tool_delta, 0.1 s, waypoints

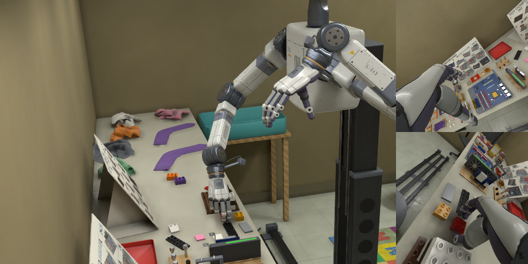R 35 927 1654, 0 100 0, 9 0 -100, 42, tips 15 18 124, 24 76 125, 6 75 125, -10 40 66, -21 39 60. L 202 411 1206, 0 100 0, 99 0 17, 96, tips 15 12 123, 21 -106 124, 4 -106 125, -13 -107 122, -28 -104 102. Base. Camera 948, -2 34 94, 100 7 0

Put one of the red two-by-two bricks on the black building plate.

R500500499500500500488t500503500i500496500m500497500r500500500l501500499 L500500501 B500500500
